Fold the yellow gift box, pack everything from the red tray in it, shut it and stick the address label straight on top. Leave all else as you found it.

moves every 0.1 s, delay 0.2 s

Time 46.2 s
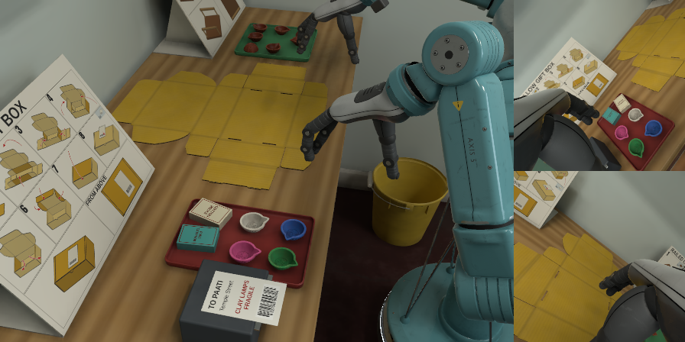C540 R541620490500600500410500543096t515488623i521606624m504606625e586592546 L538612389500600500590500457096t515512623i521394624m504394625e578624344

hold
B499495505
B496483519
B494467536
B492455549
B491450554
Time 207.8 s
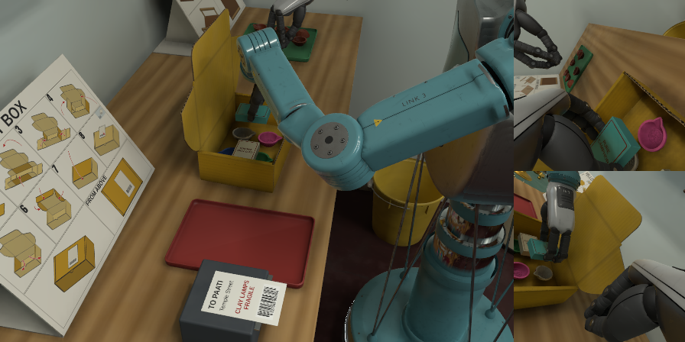C540 R519633530484598493410482460000t514539624i521549625m504549625e609592585 L504655488477597505478500403043t515484624i521425625m504425625e536615398

L500519500
L500509500
hold
Lt500492499m500503500
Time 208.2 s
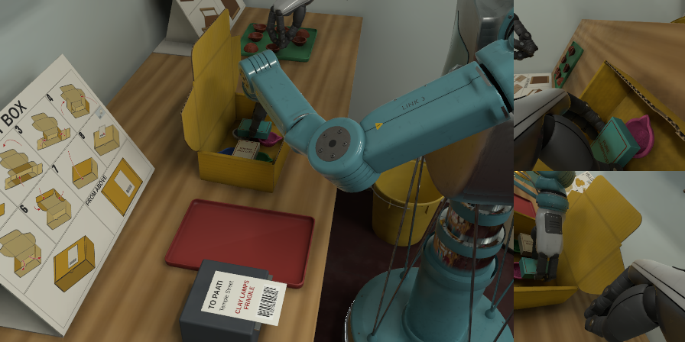C540 R519633530484598493410482460000t514539624i521549625m504549625e609592585 L504665489477597505477500403043t515484624i521425625m504425625e539618400

hold
hold
Rt500503499 L500501500t500496500i500502500m500502500
L500502500t501500500i500501500m500500499
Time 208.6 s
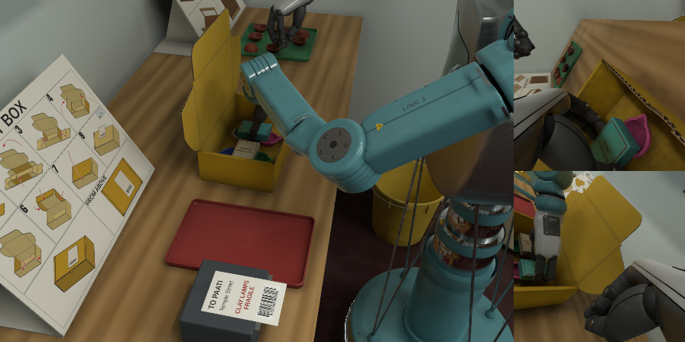C540 R519633530484598493410482460000t514539624i521549625m504549625e609592585 L504666489477597506477500403044t514484624i521425625m504425626e539618400

L500502500t500501500i500499500m500499500
Lt500501500i500498500m500498500
Rt501503499 Lt500502500i500497500m500497500
R499497498500501500500 L500497500t500503500i500497500m500497500
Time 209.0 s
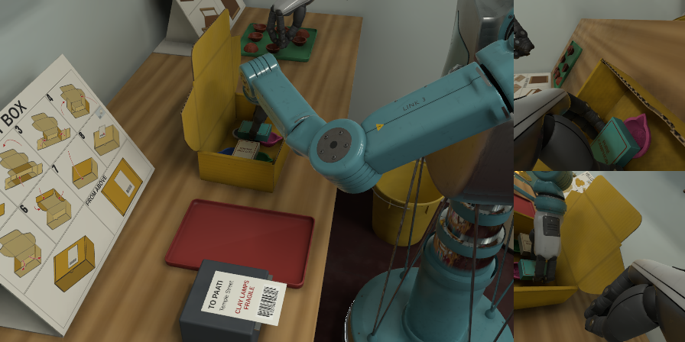C540 R519633530484598493410482460000t514539624i521549625m504549625e609592585 L504666489477597506477500403047t515485624i521424625m504423626e539619400

R494482489499507501500e488498497 L500478500t500508500i500492500m500491500
R489466478499513502500e475499493 L500458498500499500500i500491500m500491500
R487457472500517502500e463500488 L499454492501496498500
R486456471500517503500i500501500 L498463485501493496500t501502500
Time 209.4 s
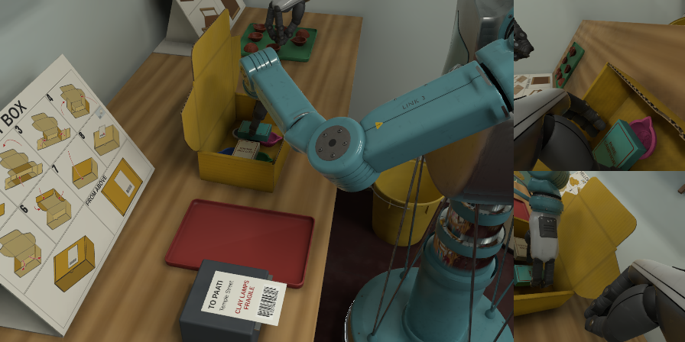C540 R517626526482598494407481468000t514539624i521549625m504549625e604592583 L504657489476597506478500403061t514492624i521416625m504415626e537616399

R485456471500517503500 L495475477502490493500
R484458471500517503500 L493485470502487491500
R480462469500517502500 L492492465502484490500
R476469468500516502500 L492493464503483490500
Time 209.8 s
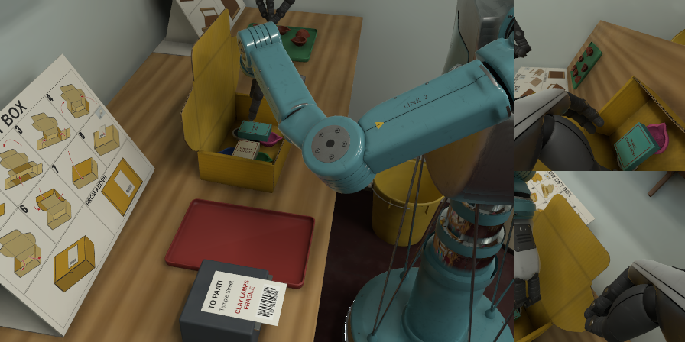C540 R511608514477597498403477492000t514539624i521548625m504549625e584591575 L503646480484599505492504400065t515494624i521413625m504413625e535613390

R471476466500515502500i501502500 L492493465503484489500
R466481465500514502500e457482453 L492493465503484489500
R464484464501513501500 L492493465502484490500
R465487467501512501500i500502500 L492493464502484490500
